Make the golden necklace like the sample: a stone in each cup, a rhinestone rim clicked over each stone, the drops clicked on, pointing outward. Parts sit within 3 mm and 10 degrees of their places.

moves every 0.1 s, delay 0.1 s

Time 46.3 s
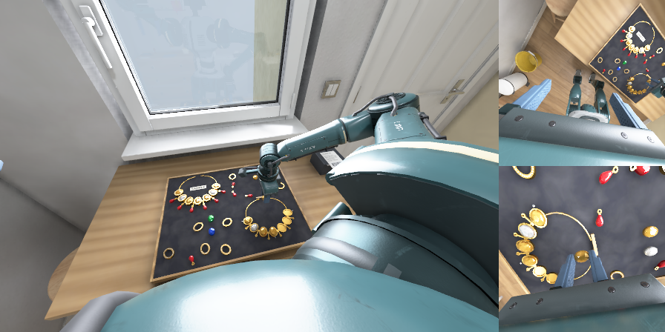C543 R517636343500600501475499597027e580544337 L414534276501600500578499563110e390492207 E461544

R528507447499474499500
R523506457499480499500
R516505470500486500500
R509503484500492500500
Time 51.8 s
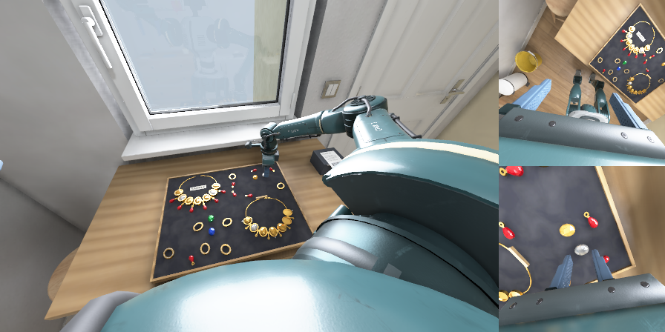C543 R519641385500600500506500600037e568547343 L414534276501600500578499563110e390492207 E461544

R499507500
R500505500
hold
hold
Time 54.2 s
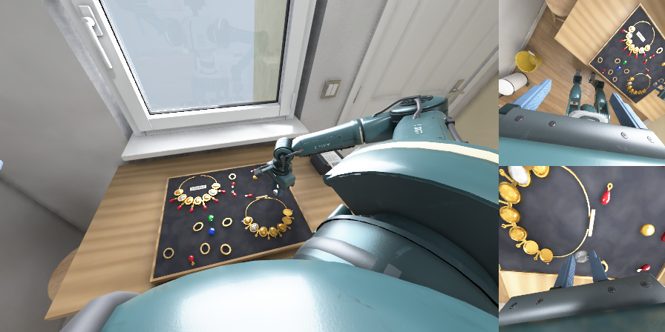C543 R528635350500600501442499582027e589543331 L414534276501600500578499563110e390492207 E461544

R516508447499470500500
R512507458499476500500
R508506469500483500500
R505503483500491500500
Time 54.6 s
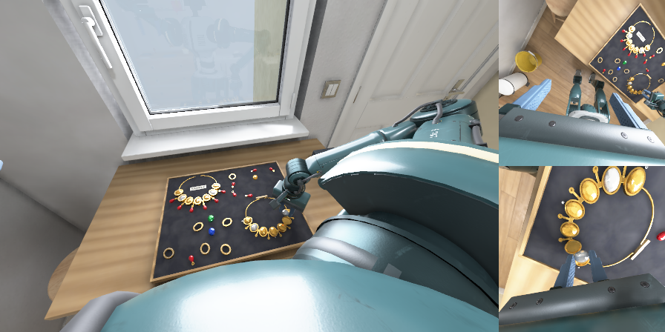C543 R534638330500600500416500554027e597542325 L414534276501600500578499563110e390492207 E461544

R502501493500496500500
hold
hold
hold
hold
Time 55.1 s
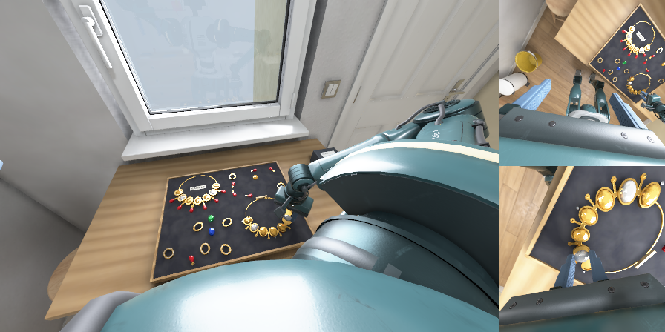C543 R535639327500600500413499549027e598542323 L414534276501600500578499563110e390492207 E461544

hold
R501504500
R501508500
R501509499
R500507499
R500505500
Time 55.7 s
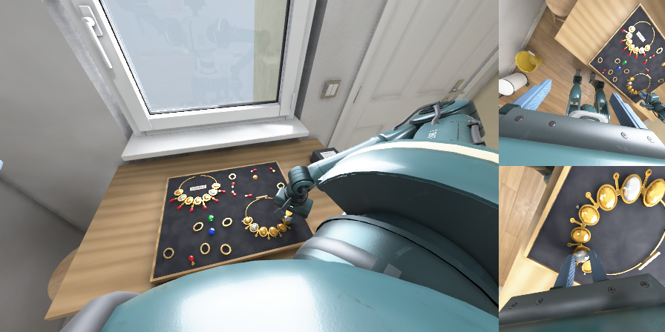C543 R535641327500600500413499549027e597542324 L414534276501600500578499563110e390492207 E461544

R500504500
R500504500
R500504500
hold
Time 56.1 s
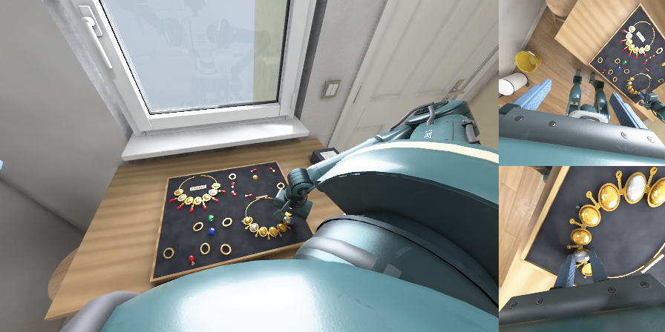C543 R535643327499600500413499549027e596543325 L414534276501600500578499563110e390492207 E461544

hold
R500500500
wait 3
R500500500500500500510
hold
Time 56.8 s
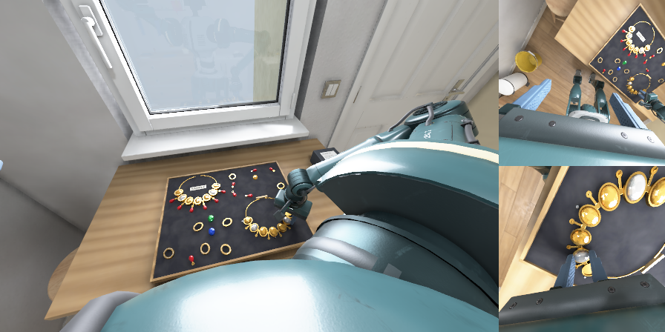C543 R535643327499600500413499549027e596543325 L414534276501600500578499563110e390492207 E461544

hold
hold
R500498500
R500493500
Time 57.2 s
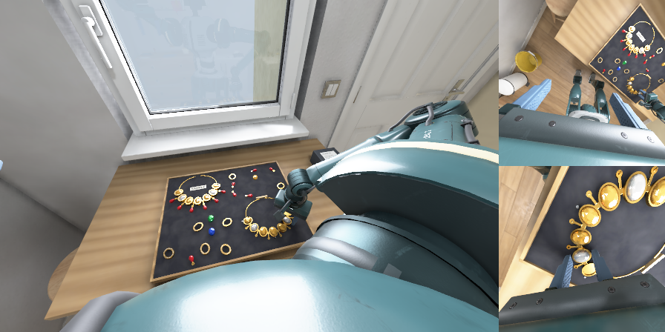C543 R535643327499600500413499549037e596543325 L414534276501600500578499563110e390492207 E461544

R499489503500502500500
R495487511500507500500
R489488522500514500500
R482489537500524500500
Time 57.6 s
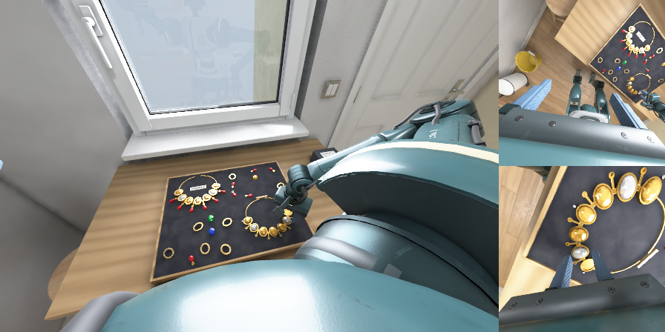C543 R534639329499600500415499553037e597542324 L414534276501600500578499563110e390492207 E461544

R477490548500531500500
R474493553500535500500
R474496554500536500500
R474500554500535501500e466505523
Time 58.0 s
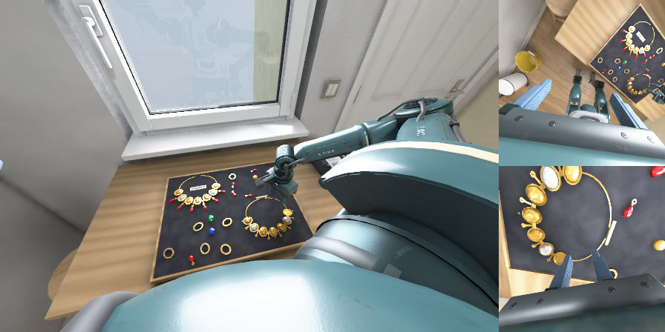C543 R525635347500600500443500582037e589544331 L414534276501600500578499563110e390492207 E461544

R474503554500535501500
R475505552501534500500
R478507546500530500500
R483506536501523500500
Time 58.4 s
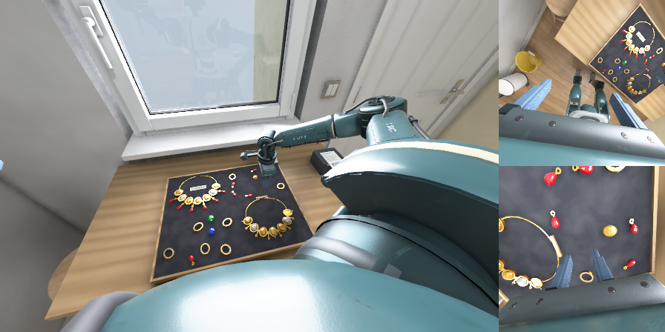C543 R514637369500600500491500600037e575547340 L414535276501600500578499563110e390492207 E461544

R489505524501516500500
R495503512501508500500
R499502505
hold
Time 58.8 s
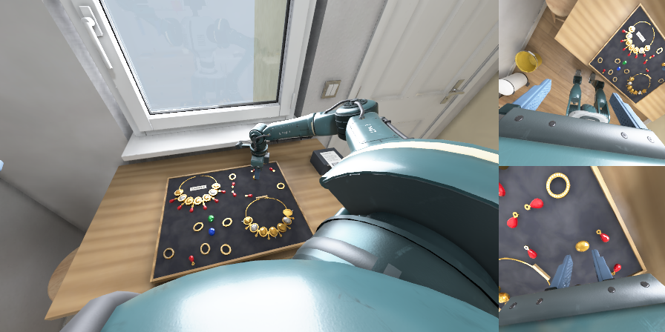C543 R509639380500600500516500599037e565550343 L414535276501600500578499563110e390492207 E461544

R500500500500500500500
hold
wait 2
R497506501500499500500
R493511502500498500500
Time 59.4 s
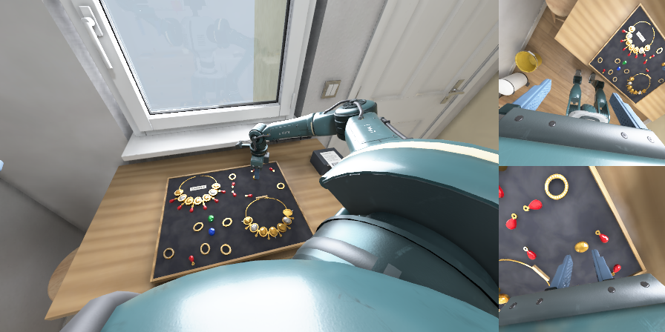C543 R509639381500600500516500599037e565550344 L414535276501600500578499563110e390492207 E461544

R493513502
R496511501
R499508500
R500504500
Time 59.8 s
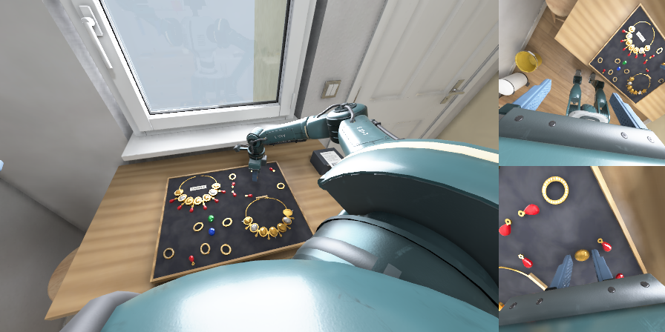C543 R506644381500600500515500599037e562552344 L414535276501600500578499563110e390492207 E461544

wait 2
R500500500
hold
R500500500500500500484
hold
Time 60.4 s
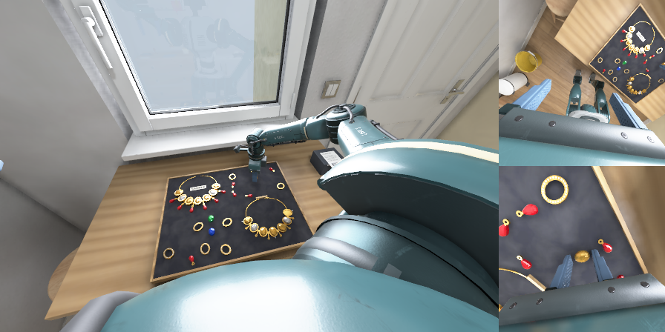C543 R506644381500600500515500599037e561553344 L414535276501600500578499563110e390492207 E461544

hold
hold
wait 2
R500494500
R501488499500499500500
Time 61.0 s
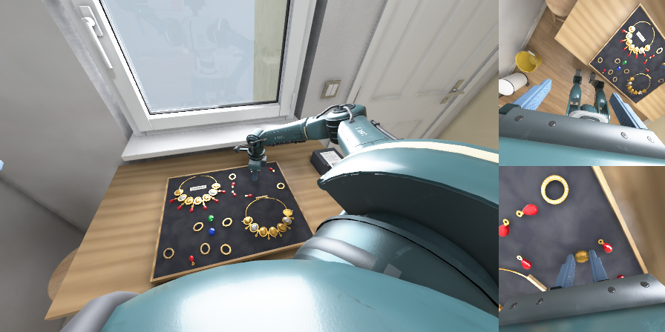C543 R506644381500600500515500599027e561553344 L414535276501600500578499563110e390492207 E461544

R504485493500493500500
R509486485500484500500
R519488472500471500500
R526489462500460500500
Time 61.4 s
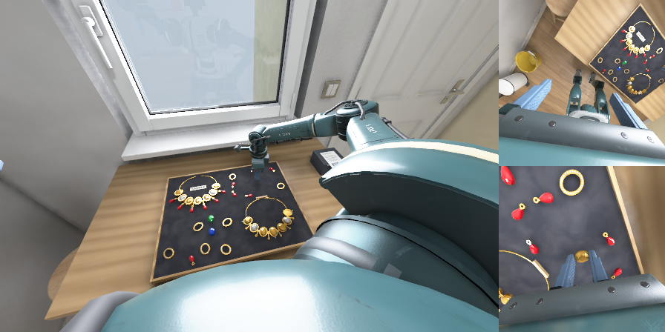C543 R509638377500600500499500600027e566550343 L414535276501600500578499563110e390492207 E461544

R530493455500454499500
R530496453500452499500
R530500453499452499500
R531502454499452499500
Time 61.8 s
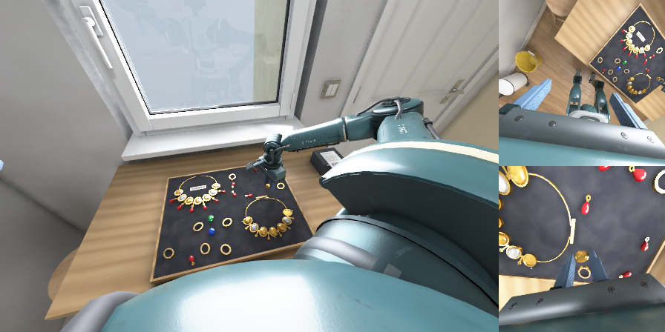C543 R522635358500600501437499578027e582546336 L414535276501600500578499563110e390492207 E461544

R530506455499453499500
R528507458499456500500
R522507466499465500500
R515505477500475500500
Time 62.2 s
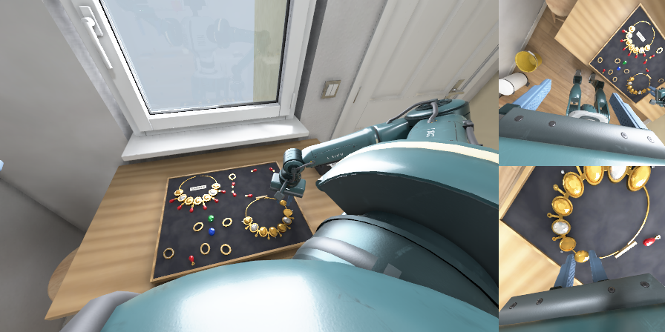C543 R534638340500600500403499524027e595543326 L414535276501600500578499563110e390492207 E461544

R509504487500486499500
R504502495500494499500
hold
hold
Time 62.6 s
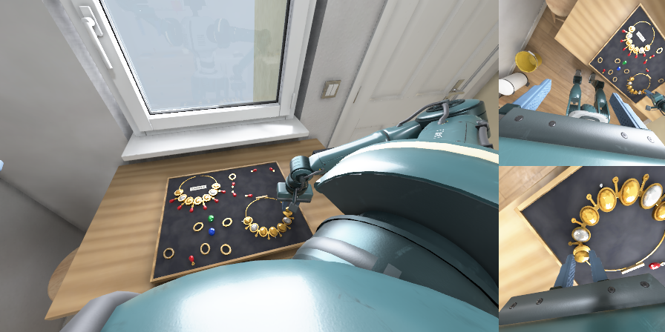C543 R537639335500600500400500505027e598541323 L414535276501600500578499563110e390492207 E461544

R500500500
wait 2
R500503500
R500506500
R500508500
R500507500
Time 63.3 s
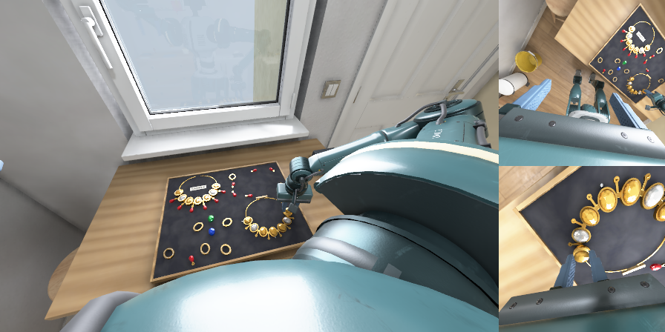C543 R537640335500600500400500506027e598542324 L414535276501600500578499563110e390492207 E461544

R500506500
R500504500
R500504500
R500503500
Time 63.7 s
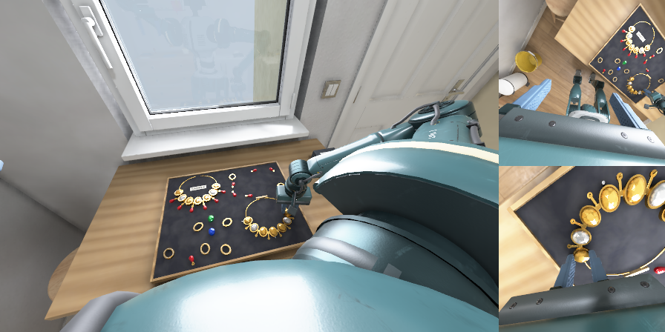C543 R537643335500600500400500506027e597543325 L414535276501600500578499563110e390492207 E461544

R500502500
hold
hold
R500501500500500500510
hold
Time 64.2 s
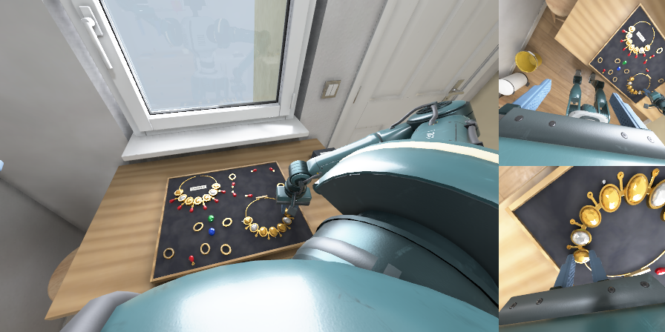C543 R537643335500600500400500506027e596543325 L414535276501600500578499563110e390492207 E461544

hold
hold
R500497500
R500492500
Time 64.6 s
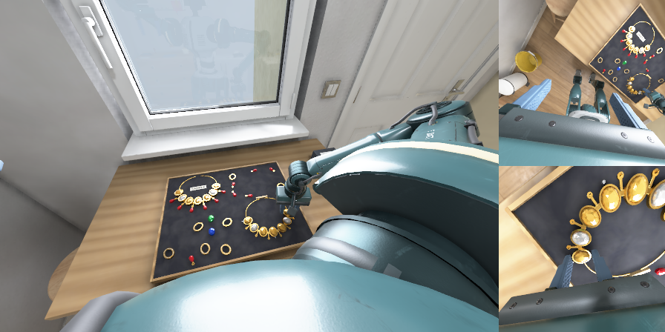C543 R537643335500600500400500506037e596543325 L414535276501600500578499563110e390492207 E461544

R495488499500499500500
R487487498500496500500
R472488496500490500500
R456489494500484500500e471507526
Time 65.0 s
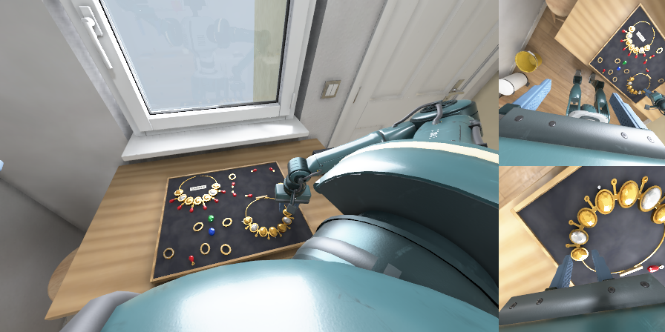C543 R535639335500600500400500503037e596542325 L414535276501600500578499563110e390492207 E461544

R445491493500481500500
R441493493500479500500
R440498491499479500500
R440501491500479500500
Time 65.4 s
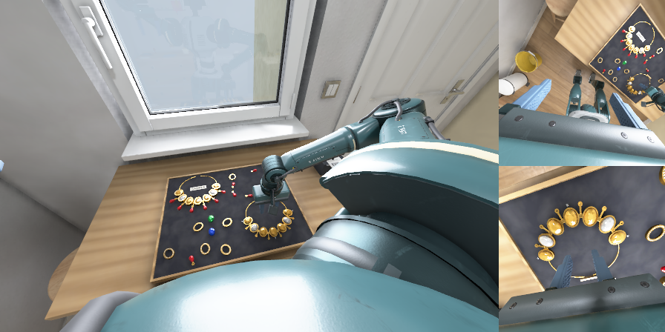C543 R514636332500600500403500477037e581546337 L414535276501600500578500563110e390492207 E461544

R441504491500480500500e439510521
R443506492500480500500e439509515
R450506493500482501500e448506509
R463506494500487501500
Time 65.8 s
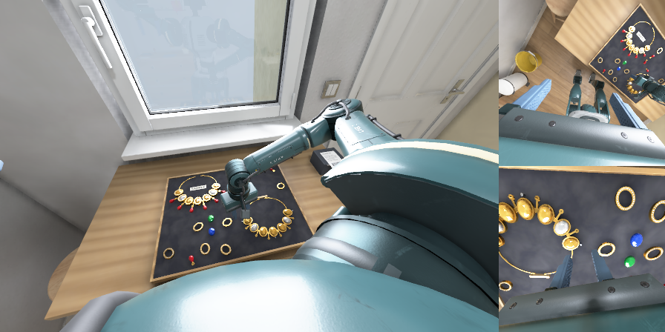C543 R489637329501600500414501449037e556551346 L414534276501600500578500563110e390492207 E461544

R477504496500492501500
R489502498500496500500
R496501500
hold
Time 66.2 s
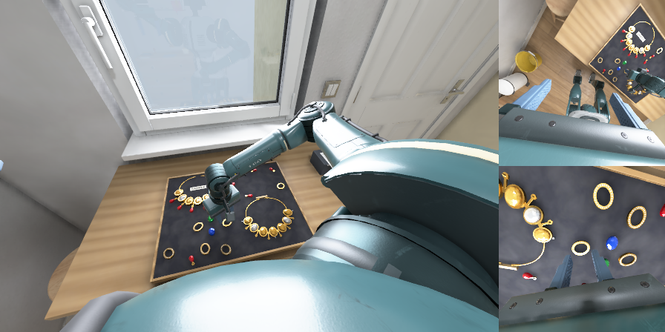C543 R478639327500600500422500438037e544552347 L414534276501600500578500563110e390492207 E461544

R500500500
hold
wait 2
R503506498500500500509
R506512495
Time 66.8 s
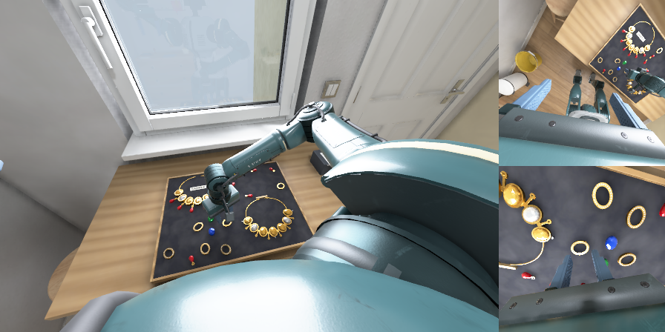C543 R478639327500600500422500438037e544552347 L414535276501600500578499563110e390492207 E461544

R506514495
R503511498
R501507499
R500504500
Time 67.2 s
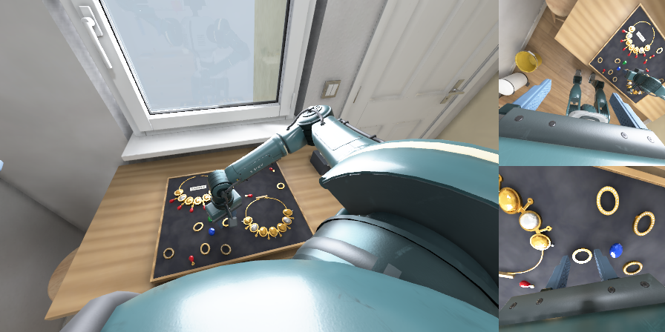C543 R480643325500600500422500438046e544555346 L414535276501600500578499563110e390492207 E461544

hold
hold
hold
R500500500500500500484
hold
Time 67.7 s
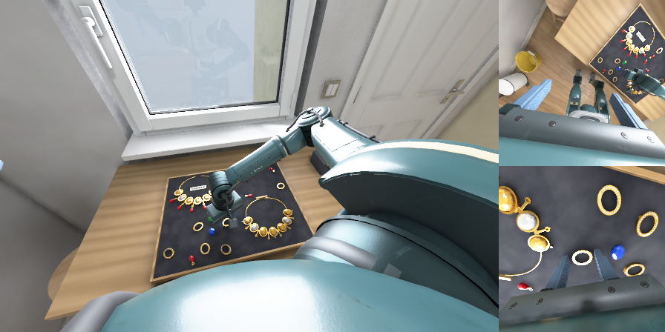C543 R480645325500600500422500438046e544555346 L414535276501600500578499563110e390492207 E461544

hold
hold
hold
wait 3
R500493500
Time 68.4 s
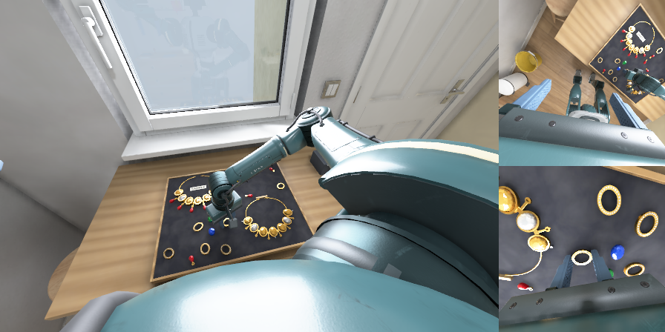C543 R480645325500600500422500438036e544555346 L414535276501600500578499563110e390492207 E461544

R501487500
R506484500500502500500
R515487501500504500500
R528491502500507500500
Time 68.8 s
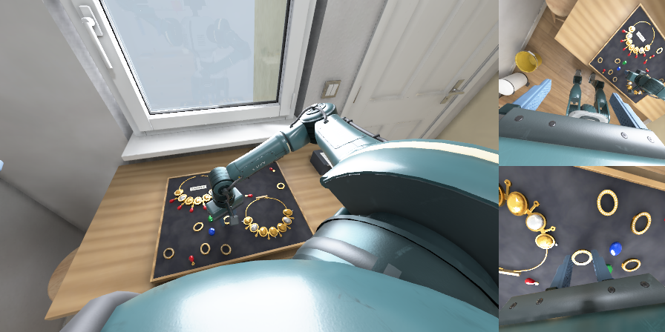C543 R481639325500600500420500439036e546553347 L414535276501600500578499563110e390492207 E461544

R538495502500510500500
R537500502500510500500
R530503501500508500500
R517503501500505500500
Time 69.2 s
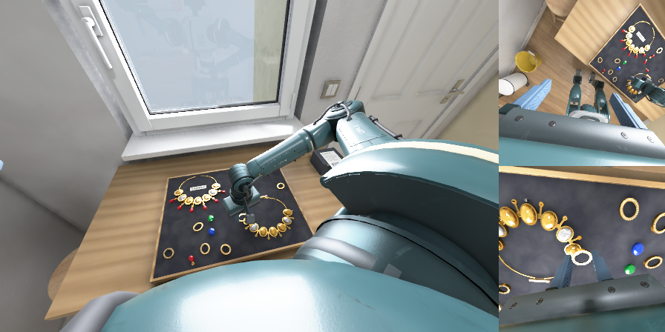C543 R495638326500600500413500450036e560551345 L414534276501600500578499563110e389492207 E461544

R507502500
R502501500
hold
hold
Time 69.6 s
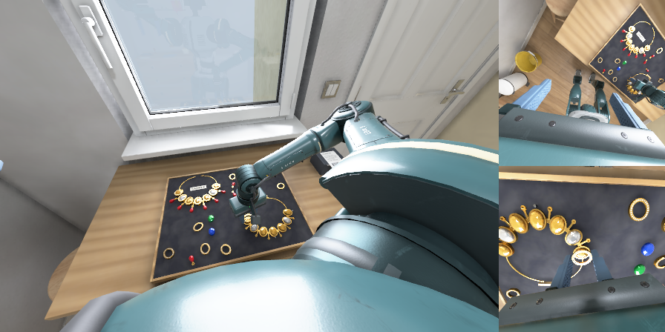C543 R499639326500600500412500453036e565551344 L414535276501600500578499563110e390492207 E461544

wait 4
R500503501
R500506501
R500507501
R500506500
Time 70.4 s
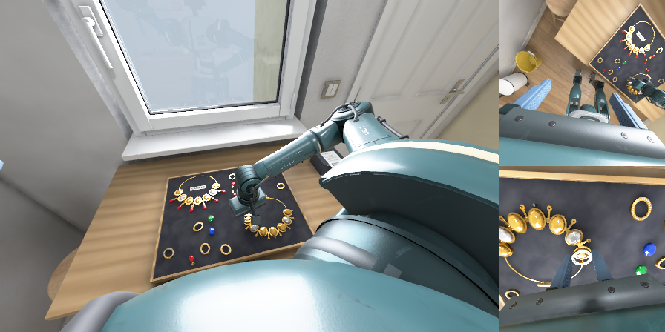C543 R499640327500600500412500453036e564551344 L414535276501600500578499563110e390492207 E461544

R500505500
hold
hold
hold
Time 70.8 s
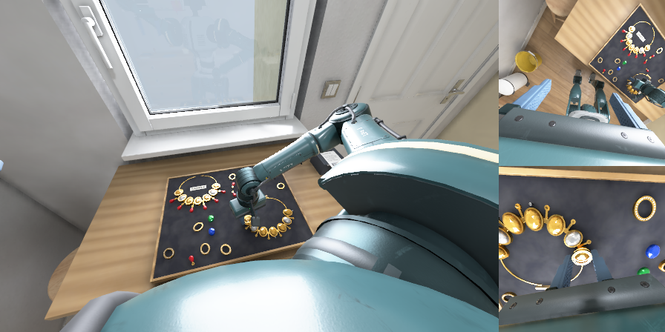C543 R499642327500600500412500453036e564552344 L414535276501600500578499563110e390492207 E461544

R500500500500501500510
R500500500500501500506
hold
hold
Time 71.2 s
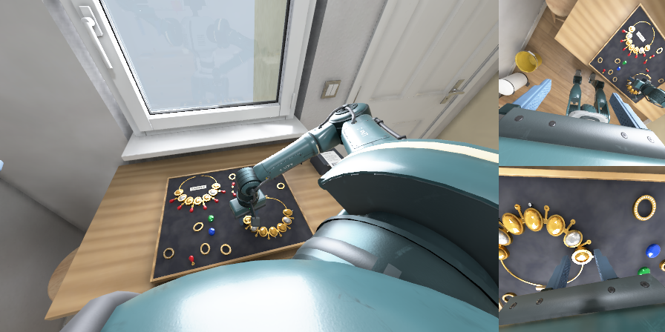C543 R499642327500600500411500453042e564552344 L414535276501600500578499563110e390492207 E461544

R500499500
R500497500
R500496500
hold
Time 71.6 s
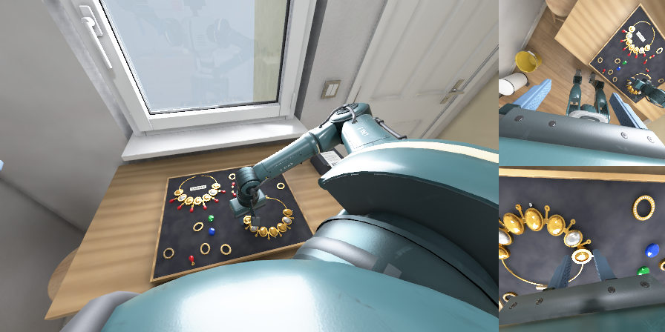C543 R499641327500600500411500453042e564552344 L414535276501600500578499563110e390492207 E461544

hold
hold
R500500500500500500485
hold
hold
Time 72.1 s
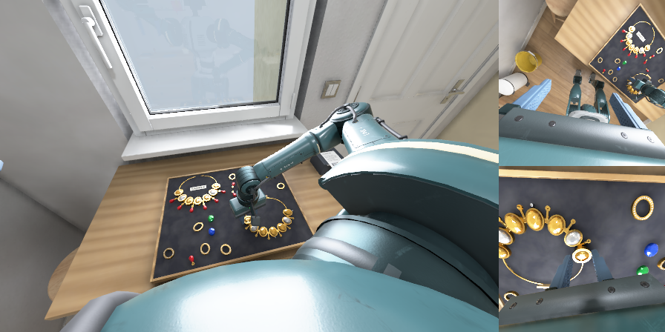C543 R499641327500600500411500453032e564552344 L414535276501600500578499563110e390492207 E461544

hold
R500501500
R500502500
R500505500
R500509500
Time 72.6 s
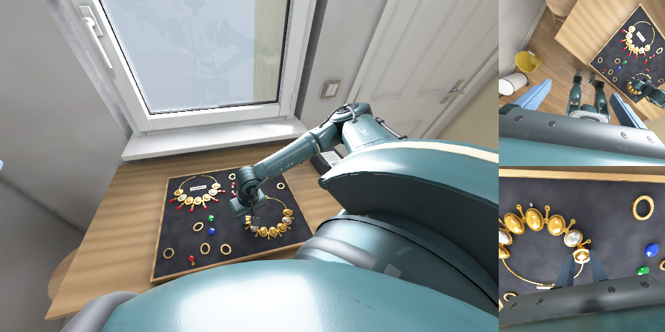C543 R499641327500600500411500453027e564552344 L414535276501600500578499563110e390492207 E461544

R500511500
R500514500
R501516500
R501516501
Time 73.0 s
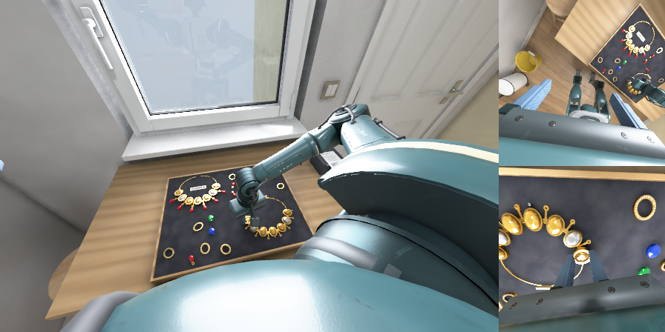C543 R498642327499600501412500453027e563553344 L414535277501600500578499563110e389492207 E461544

R500511501
R500501501
R500497500
R500496500
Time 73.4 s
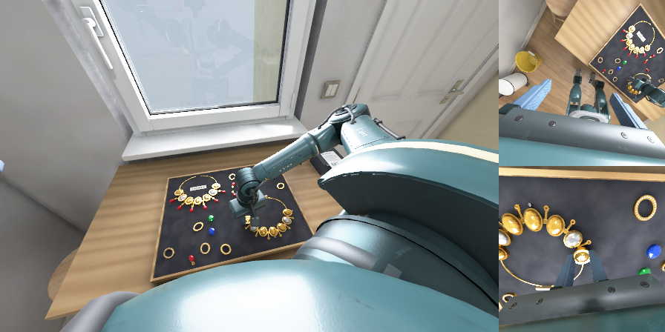C543 R499642327500600500412500453027e564552344 L414535276501600500578499563110e390492207 E461544

hold
hold
hold
R500497501500500500519
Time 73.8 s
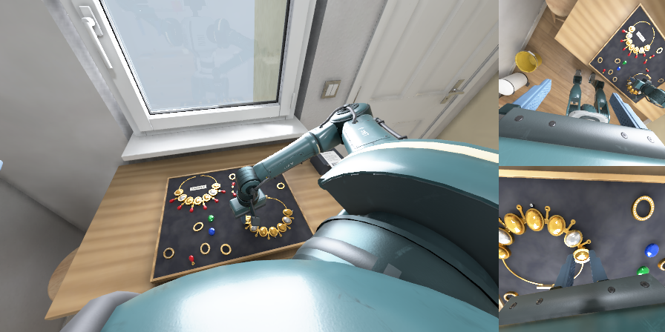C543 R499641327500600500411500453027e564552344 L414534276501600500578499563110e390492207 E461544

R498494500
R490492496500504500500
R479493491499510500500e479500506
R462492484499519500500
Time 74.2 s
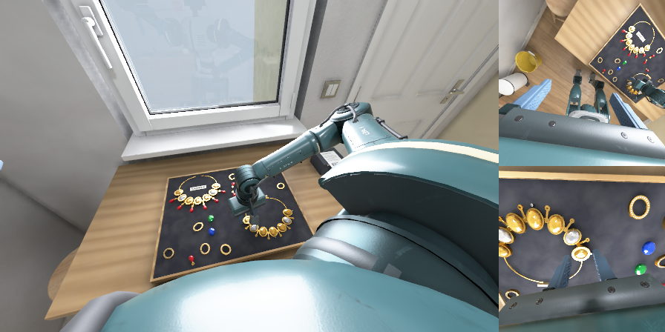C543 R497639326500600500411500455046e563552344 L414534276501600500578499563110e390492207 E461544

R447491478500526500500
R439493473500530500500
R437496473500532500500
R437499473500532500500
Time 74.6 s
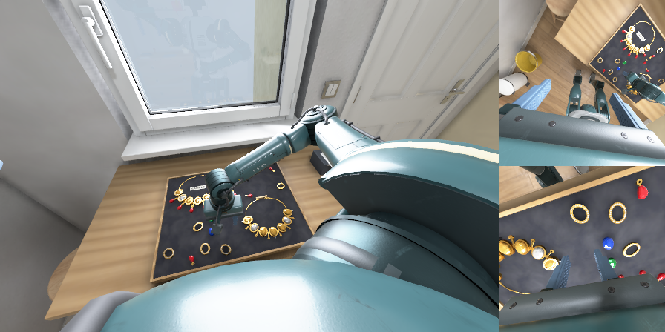C543 R477636318500600500401500487046e543556346 L414534276501600500578500563110e390492207 E461544

R437502473500531501500
R438505473500531501500
R443507475500529501500
R454507480500523501500
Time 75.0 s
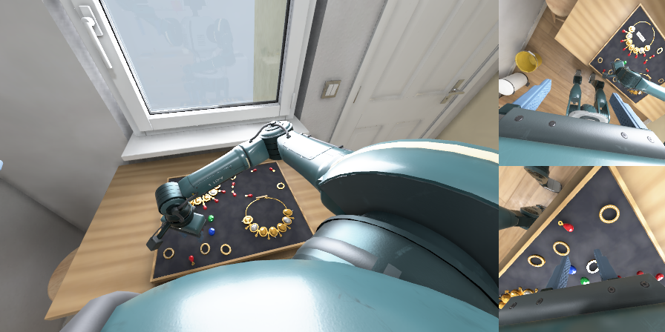C543 R451636306500600500405500533046e516563340 L414534276501600500578500563110e390492207 E461544

R467506487500516501500
R482503494500509501500
R493501498500504501500
hold
